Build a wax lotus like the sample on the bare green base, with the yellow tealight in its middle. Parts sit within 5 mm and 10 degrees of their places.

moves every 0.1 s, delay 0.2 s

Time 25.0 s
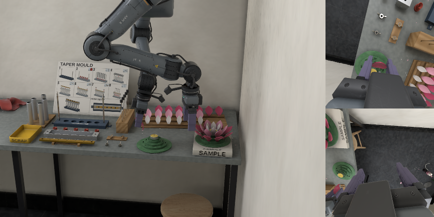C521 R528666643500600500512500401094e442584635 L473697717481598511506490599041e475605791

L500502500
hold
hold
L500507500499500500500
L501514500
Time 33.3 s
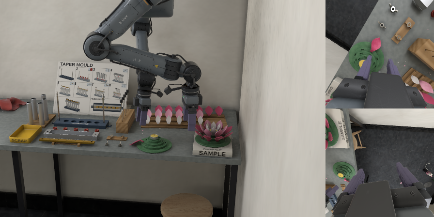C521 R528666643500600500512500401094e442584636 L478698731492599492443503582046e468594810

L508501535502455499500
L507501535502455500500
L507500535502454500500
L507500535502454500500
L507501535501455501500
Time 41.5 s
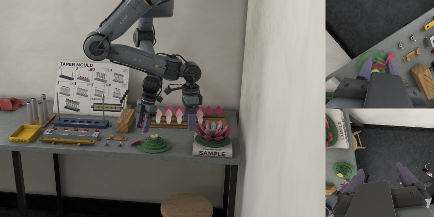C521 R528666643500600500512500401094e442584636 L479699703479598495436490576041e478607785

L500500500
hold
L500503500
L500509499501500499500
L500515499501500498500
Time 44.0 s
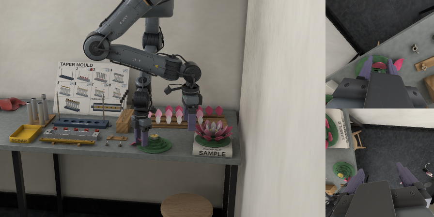C521 R528666643500600500512500401094e442584636 L478715703500600499435501576041e489610777

hold
hold
L499500500500500500510
L499500500500500500505
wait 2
L500496500
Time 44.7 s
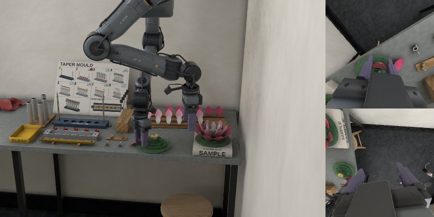C521 R528666643500600500512500401094e442584636 L478715702501600499435501576051e489610777

L500488500
L501478501
L501469504500498500500
L503468511500491500500
L506475525500479500500
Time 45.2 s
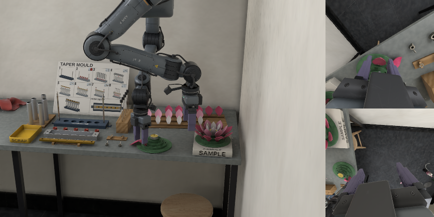C521 R528666643500600500512500401094e442584636 L478708703500600499435501576046e490609783

L509484537500467500500
L510492544500460500500
L511498546500458500500
L510501546500458500500
L510501547499458499500
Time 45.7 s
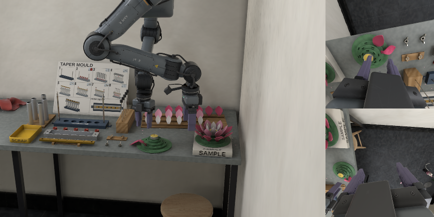C521 R528666643500600500512500401094e442584636 L482698720501600499405501531046e481601803

L510500547499458499500
L511500546499458500500
L512501545499458501500
L512501545499457501500
L512500546499456501500
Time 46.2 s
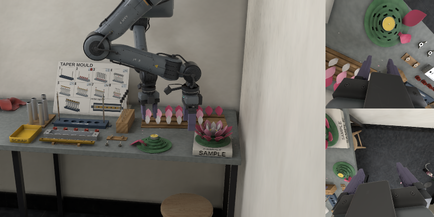C521 R528666643500600500512500401094e442584636 L488698745502600498412501453046e465588817

L513500545499455501500
L515500545499455502500e491483511
L515501544499455502500e494486509
L516501544499454502500
L516500544500453502500
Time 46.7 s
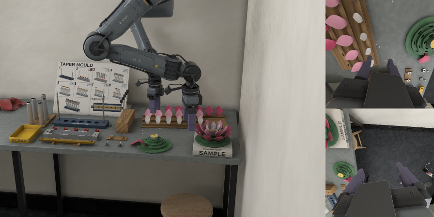C521 R528666643500600500512500401094e442584636 L495698770502600498477499403046e458577823

L517500544500453502500
L517501543500453502500
L517501542500452502500
L516501539500453502500
L515502535500453502500
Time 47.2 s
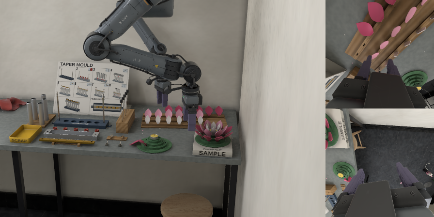C521 R528666643500600500512500401094e442584636 L504698795500600499562499421046e453575823

L512504530500456501500e497512487
L509508524500462501500
L506511518500472500500
L504512508501486500500
L501510503501496500500
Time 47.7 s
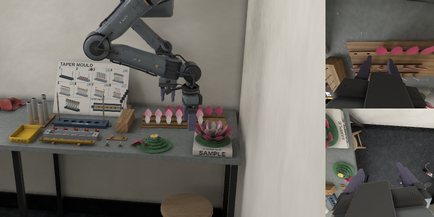C521 R528666643500600500512500401094e442584636 L511701811500600498599500490046e452582815

L501505501
hold
hold
L500510499
L500520500
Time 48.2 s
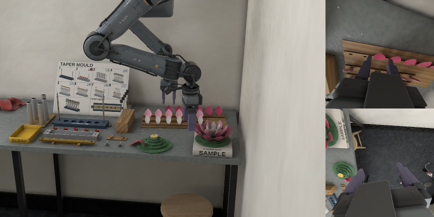C521 R528666643500600500512500401094e442584636 L511704813500600498600500498046e453584814

L500523499
L500521500
L501516500
L500510500
L500505500
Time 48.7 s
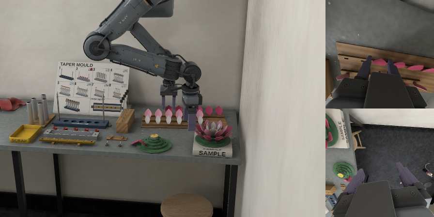C521 R528666643500600500512500401094e442584636 L511714813500600498600500497046e458590810

hold
L500500500
hold
hold
hold
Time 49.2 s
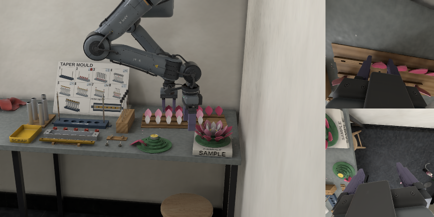C521 R528666643500600500512500401094e442584636 L511716813500600498600500497046e458591809

L500500500500500500491
hold
hold
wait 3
L500496500
L500488500
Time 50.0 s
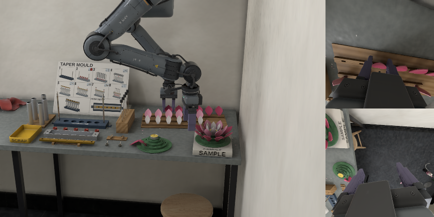C521 R528666643500600500512500401094e442584636 L511716813500600498600500497041e458590809

L500477501e490487511
L500468501e487482515
L499465492500505500500
L497466477500512500500
L497475463501522500500
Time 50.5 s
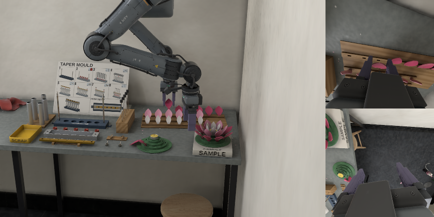C521 R528666643500600500512500401094e442584636 L511703812500600499600500494041e452583815

L497489453502533499500
L497498447502540499500
L497500446502543498500e513502506
L497499447501544498500e516504506
L496499447500545498500e517507503
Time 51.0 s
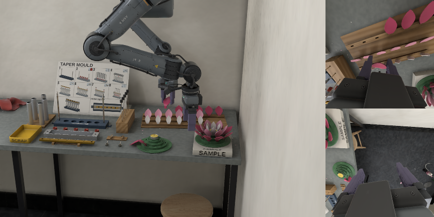C521 R528666643500600500512500401094e442584636 L510696786502600502577500437041e453580818

L496500446499545498500e518511499
L495500446498545497500e519513497
L493499446498544497500e519514494
L491499446497543497500e520516491
L489500446497543498500e521517489
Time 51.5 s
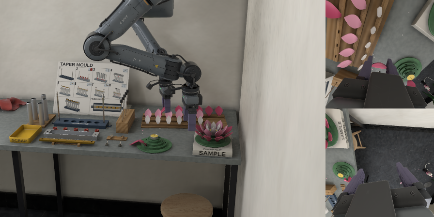C521 R528666643500600500512500401094e442584635 L506696754506600496495497400041e463586818

L488500447496543498500e522518487
L487499446496543498500e523519484
L486499447496542498500
L485500447495542498500
L485500448495542499500
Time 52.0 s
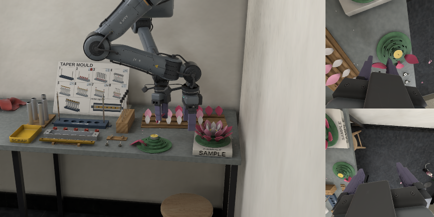C521 R528666643500600500512500401094e442584635 L500696725502599486424492436041e475596809

L486499451496540500500
L487499456496537500500
L489500463497531500500
L492501470498523501500
L495504478499514501500
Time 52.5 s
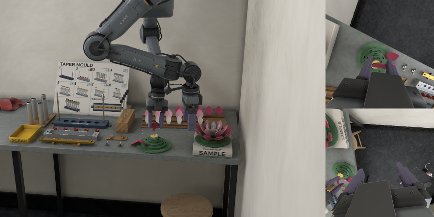C521 R528666643500600500512500401094e442584635 L493696702492598481401491495041e487605794

L498509490
L500509499500501500500
hold
L500501500
hold
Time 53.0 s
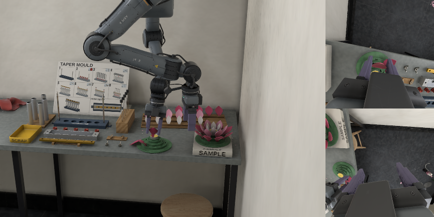C521 R528666643500600500512500401094e442584636 L492699697489598482401490508041e489608787

hold
L500507500
L501514500
L501518500500500499500
L501519500
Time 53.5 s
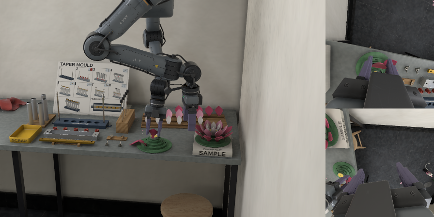C521 R528666643500600500512500401094e442584636 L492704697489598482401490508041e489608786

L500517500
L500513500
L500509500
L500506499
L500504500
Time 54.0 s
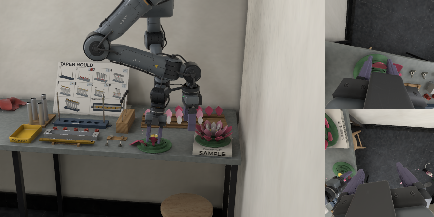C521 R528666643500600500512500401094e442584636 L492711697489598482401491508041e491609782

hold
L501501501
L502501501
L503501501e505499499
L503501501501500500500e505500499
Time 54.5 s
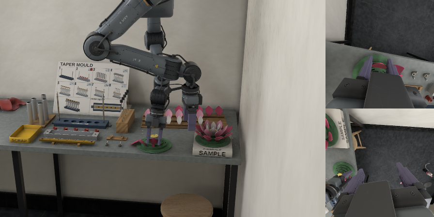C521 R528666643500600500512500401094e442584636 L493712697490598482401491508041e491609782

L501502500504500497500
L499504499507500493500
L498505498509500492500
L497505497509500493500
L498505498506500496500
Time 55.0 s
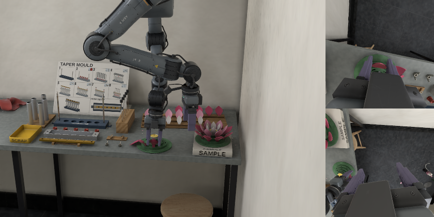C521 R528666643500600500512500401094e442584636 L493714696497600491400498507041e493610777

L499504499504500498500
L499502500502500500500
hold
hold
hold
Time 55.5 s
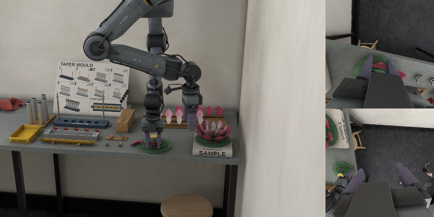C521 R528666643500600500512500401094e442584636 L492715696501600498400501507041e494610773

hold
L499500500500500500510
L499500500500500500505
hold
hold
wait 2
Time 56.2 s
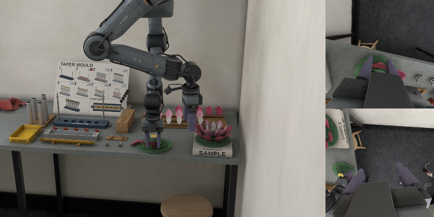C521 R528666643500600500512500401094e442584636 L492715696501600498400501507046e494610773

L501495500
L501486500
L501476502
L501468505500499500500
L503468516500495500500
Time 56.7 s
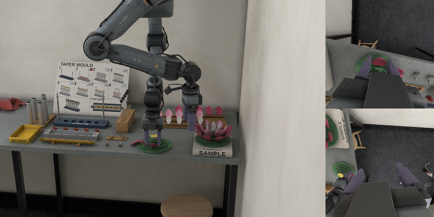C521 R528666643500600500512500401094e442584636 L492709696501600498400501507046e494610776

L507475533501488500500
L510486546501478500500
L511495552500469500500
L510500553500462500500
L511501553500458499500
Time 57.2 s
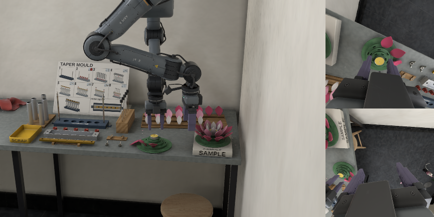C521 R528666643500600500512500401094e442584636 L496698714502600498403501476046e488604797

L511500553499456499500
L511500553499456500500e468477527
L512501553499456501500
L514501552499457501500
L513500552499457501500
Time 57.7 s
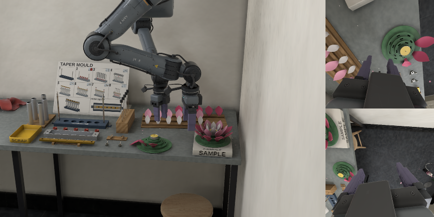C521 R528666643500600500512500401094e442584636 L502698744503600499453500412046e470592813

L515500551499456501500
L517501551499456501500
L518501551499456502500
L518500551500456502500e488496497
L519500551500456502500
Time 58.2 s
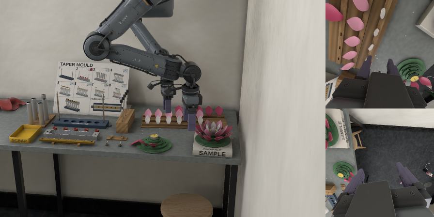C521 R528666643500600500512500401094e442584636 L510698772502600499534498406046e456585815

L520500550499456502500
L519500549499456502500
L518501547500458502500
L517502543501462501500
L514505535500469501500
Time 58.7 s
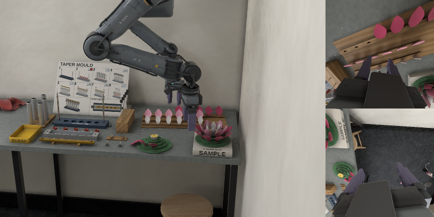C521 R528666643500600500512500401094e442584636 L520698799500600498592499462046e454588809

L510509528500478501500
L507511519500487500500e511506499
L503512509
L500510503501499500500
L500505500
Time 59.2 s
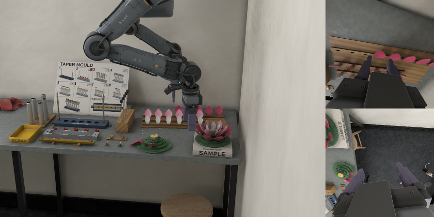C521 R528666643500600500512500401094e442584636 L525703813500600498600500497046e460593806

hold
hold
hold
L500510500
L501519500
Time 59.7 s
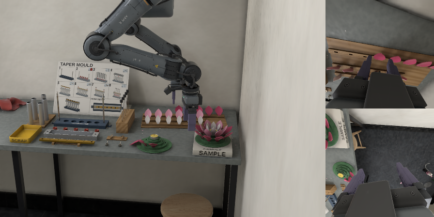C521 R528666643500600500512500401094e442584636 L525705813500600498600500498046e460593806

L501522499
L500521500
L500516500
L500511500
hold
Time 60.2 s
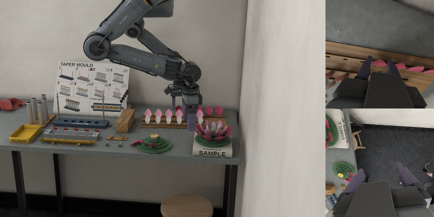C521 R528666643500600500512500401094e442584636 L525715813500600498600500498046e466597804

hold
hold
L500500500500500500491
hold
hold
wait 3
